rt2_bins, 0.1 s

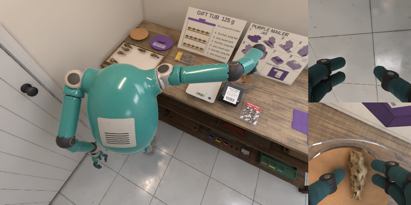R 309 -794 821, 16 -18 -97, -3 -98 17, 37, tips 0 -30 145, 12 24 147, -12 25 147. L -250 251 340, -30 -11 -95, 77 -61 -17, 39, tips 0 29 146, 12 -28 146, -12 -28 146. Base. Camera -454 -212 1678, 51 4 -86, 4 -100 -3

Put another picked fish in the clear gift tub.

0 127 129 142 128 128 128 184 128 131 128 128 128 128 128 128 128 128 128 128 128 128 128 174 128 128 128 128 128 128 128 128 128 128 128 128
